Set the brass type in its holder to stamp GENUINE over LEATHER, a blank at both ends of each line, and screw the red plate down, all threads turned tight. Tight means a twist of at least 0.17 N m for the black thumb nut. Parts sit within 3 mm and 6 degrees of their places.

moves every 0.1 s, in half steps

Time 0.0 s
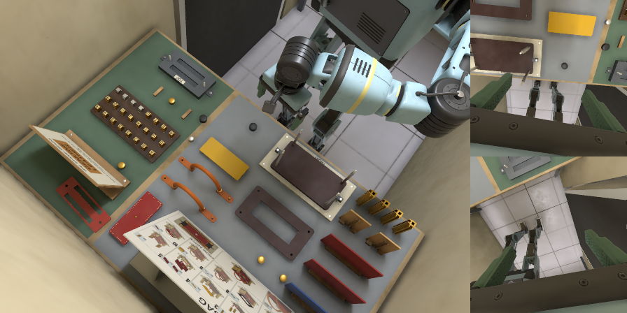C569 R516698470500600501434499575110e535609537 L547720366500600500433500574110e620667343

hold
L497492505
L492482516
L481464533
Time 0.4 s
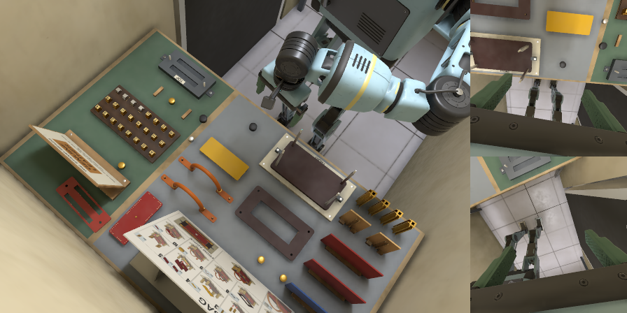C569 R517698470500600501434499575110e535608537 L546717368500600500433500574110e619666343

L473446549
L469434559
L466430564
L466428564
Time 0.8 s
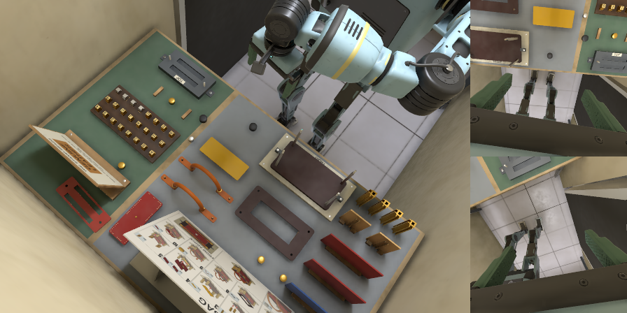C569 R516698471500600501434499575110e535608537 L539702381501600500433500574110e610659351

L466428564
L465430561
L465432561
L473444549
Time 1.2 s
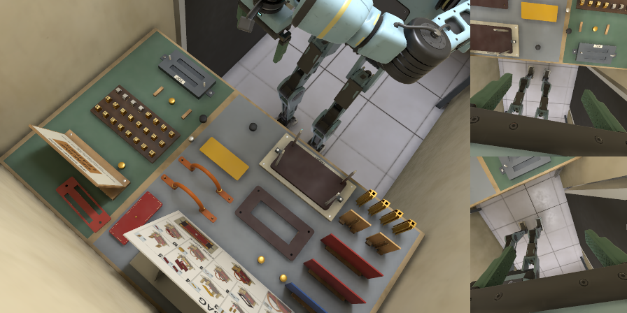C569 R516698471500600501434499575110e535608537 L531687395501600500433500574110e601650364

L483462534
L491480518
hold
hold
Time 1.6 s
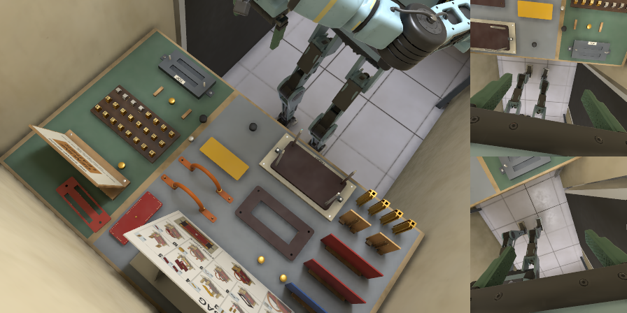C569 R516698470500600501434499575110e535608537 L529683398500600500433500574110e598647369

hold
hold
B501500500
B505504502
B513510505
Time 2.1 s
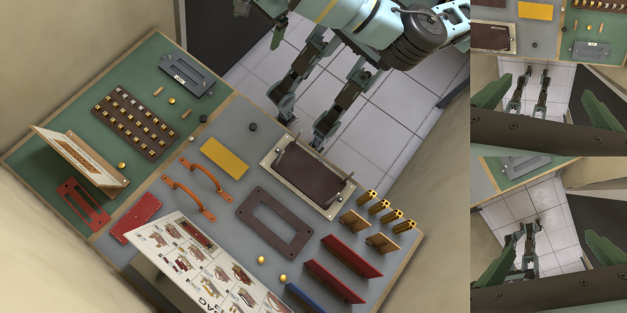C569 R516698469500600500433500575110e534609536 L529683397500600500433500574110e598647368

B523516509
B531521512
B537526514
B542530516
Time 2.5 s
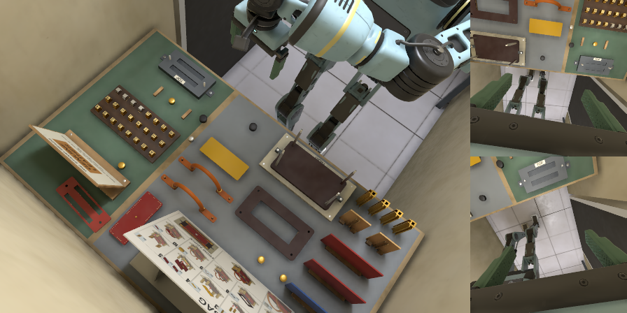C569 R512698447500600501431499572110e528609518 L528683375500600500430500571110e598647352

B546533518
B549535519
B549535519
B548534519
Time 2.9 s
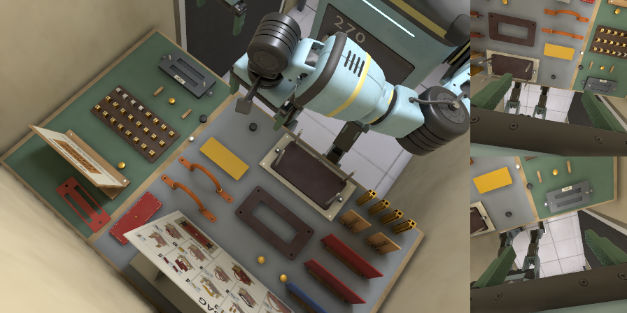C569 R507698414500600501426499568110e520608486 L527683343500600501426500567110e599647325

B544532518
B540529516
B535525513
B528520510
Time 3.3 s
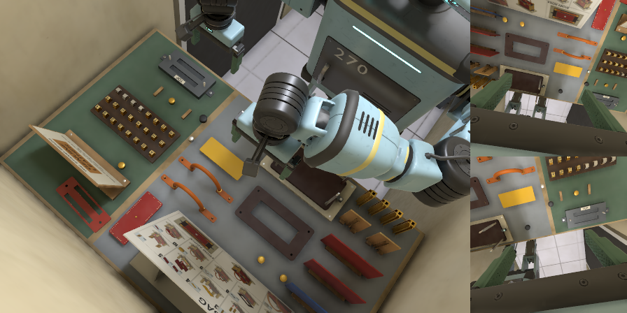C569 R506698388500600501423499564110e514608459 L529683318500600501423500564110e601647302

B520514508
B511508505
hold
hold
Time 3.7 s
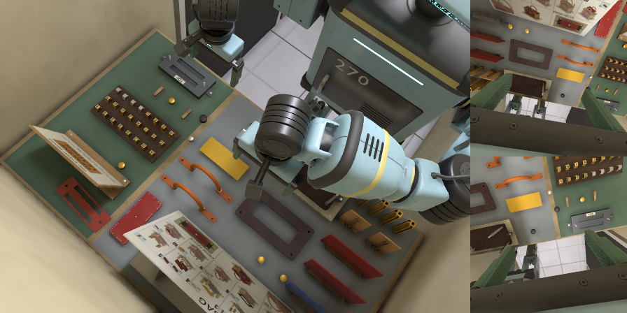C569 R505698381500600501423499563110e513608450 L530683312500600501422500563110e602647294

hold
hold
hold
hold
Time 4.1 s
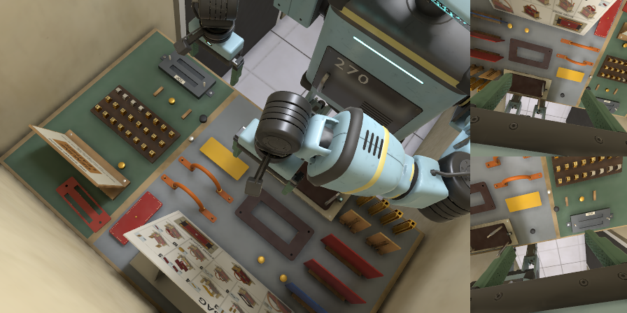C569 R505698382500600501423499563110e513609451 L529683312500600500422500563110e602647295

hold
hold
E494500
E474501
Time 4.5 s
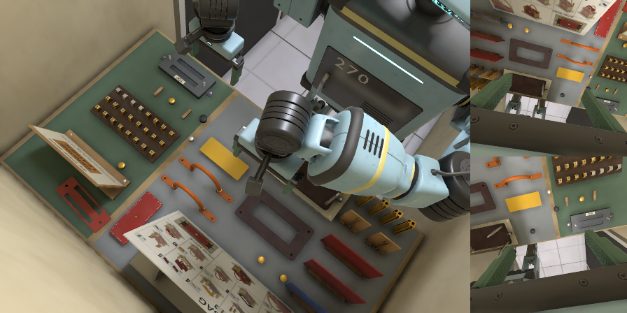C569 R505698382500600501423499563110e513608451 L529683312500600500422500563110e602647295

E444502
E418503
E409503
E423502
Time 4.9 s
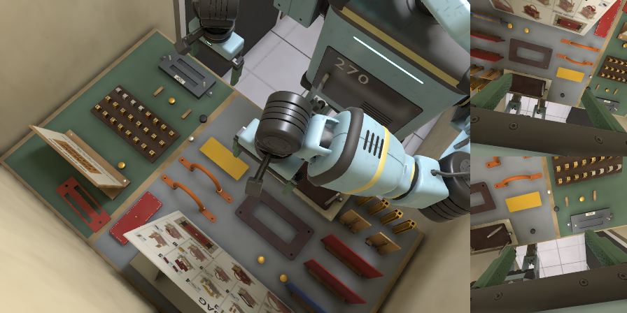C569 R505698382500600501423499563110e513609451 L529683312500600500422500563110e602647295

hold
hold
hold
hold
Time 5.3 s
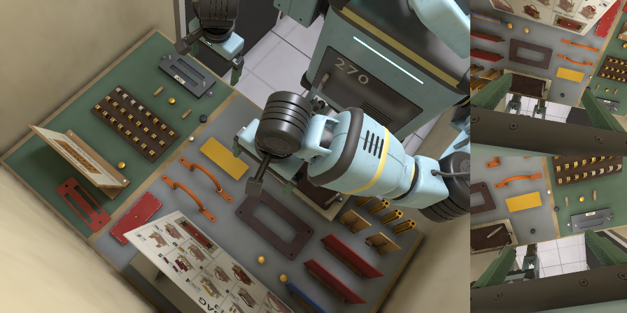C569 R505698382500600501423499563110e513609451 L529683312500600500422500563110e602647295

hold
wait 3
R496500501500502500500
R486496504498508501500
R475494507495514503500
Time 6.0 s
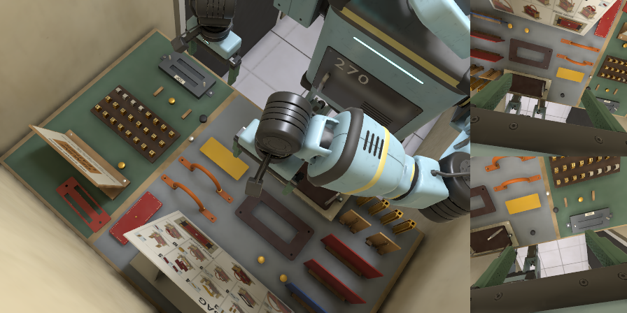C569 R503697382499600500425500566110e513609452 L529683312500600500422500563110e602647295

R463492512493520502500e495518534
R451490519491526502500e492526543
R443490525489532503500e496528551
R437492530487538502500e495534555
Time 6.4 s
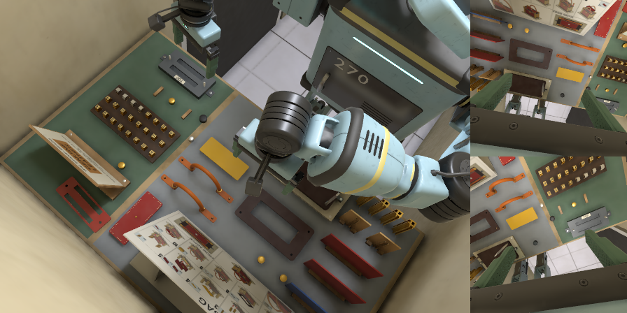C569 R492695387496600492441504581110e512614461 L529683312500600500422500563110e602647295

R431498537487542501500e492542556
R428506542488544499500e490550555
R427514546488548497500e488560557
R427524550489550495500e488568557
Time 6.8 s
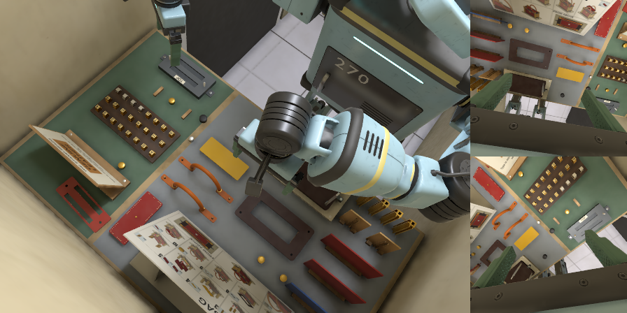C569 R476697397494599484473514595110e510625474 L529683312500600500422500563110e602647295

R432536549490550493500e486574550
R439550545490548491500e482580541
R446560537493548488500e479584531 L500500500
R452570530496546486500e476586520
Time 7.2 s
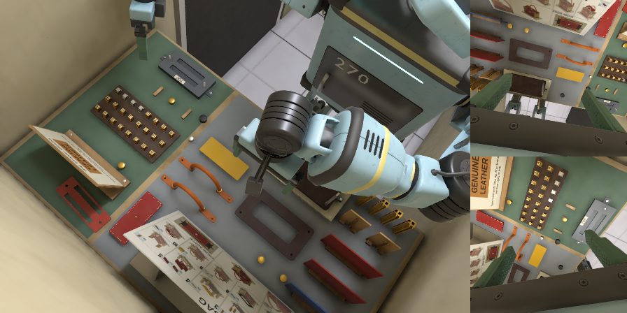C569 R464709406496598480511521597110e506643483 L530683312500600500422500563110e602647295

R460578518498542485500e473588509
R469582508500538485500e471584498
R476584495504534487500e469578485
R481580486507530490500e466574474
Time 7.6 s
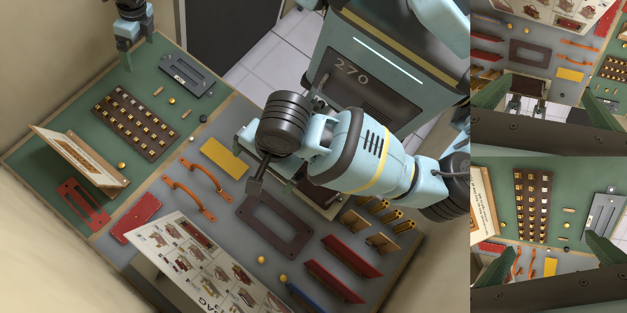C569 R457728407501598481540517590110e499661482 L529683312500600501422500563110e602647295

R486578477509526490500e468568468
R487564471510522493500
R497570468512520493500
R491548464511516499500e475536457
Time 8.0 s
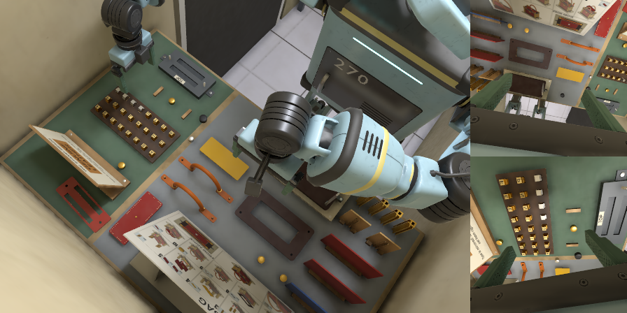C569 R455742400504599489555507583110e492675474 L529683312500600500422500563110e602648295

R493542467511514499500e475524456
R493534467512512501500
R496530472512508503500
R494522477507506504500
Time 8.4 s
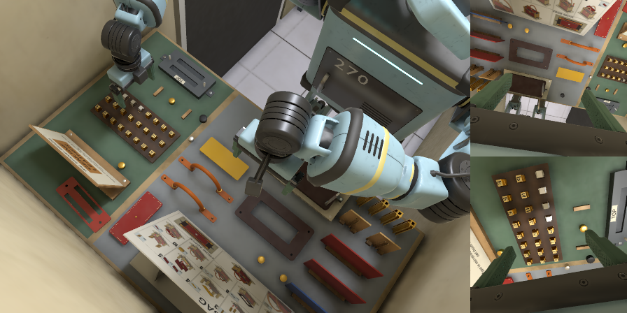C569 R454750394502600497562501579110e487681464 L529683312500600500422500563110e602648295

R495516482505506504500e489508472
R498510487505504504500e491500479
R498504491503502503500
hold
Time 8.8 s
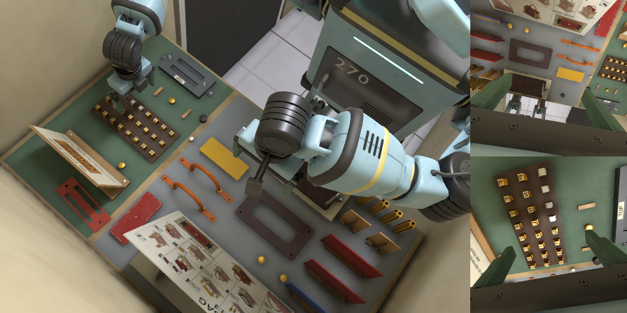C569 R453752391500600500564500577110e485682460 L529683312500600501422500563110e602647295

R498500499500500500500
hold
hold
R499516504500500500460
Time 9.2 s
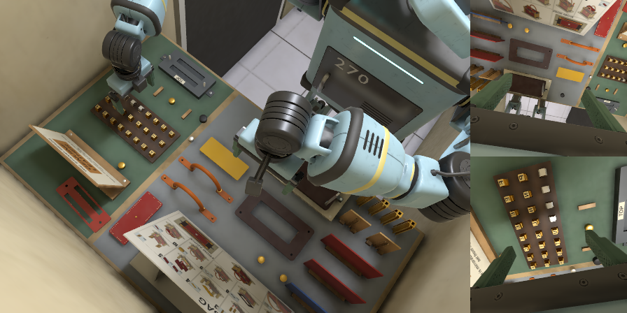C569 R453752391500600500564500577110e485682460 L529683312500600500422500563110e602647295

R497534510500502500460
R495552517500502500460
R495562519500502500460
R495560517500502500460
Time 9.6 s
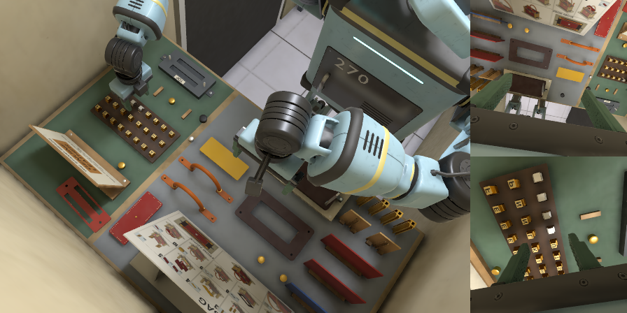C569 R452764395500600500565500576054e486684460 L529683312500600500422500563110e602647295

R495548509500500500461
R497538503
R499532502
R499518502
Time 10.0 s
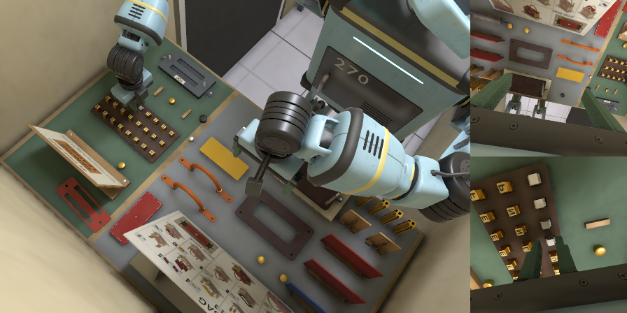C569 R451772396500600500564500576022e486687459 L529683312500600500422500563110e602647295

hold
hold
R502504501
R502508501
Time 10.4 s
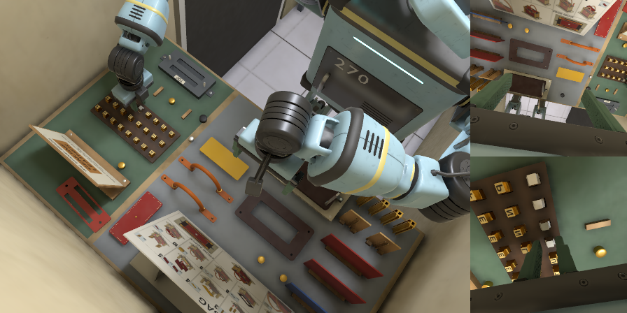C569 R452773396500600500564500576022e486688459 L529683312500600500422500563110e602647295

R501512502
R499512502
R500512500
R500510500
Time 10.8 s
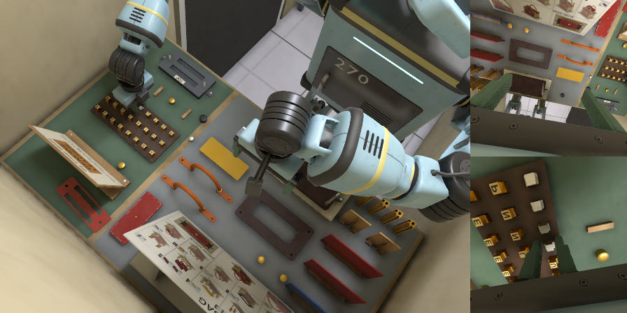C569 R452775397500600500564500576022e486689458 L529683312500600500422500563110e602647295

hold
hold
R500500500500500500478
hold
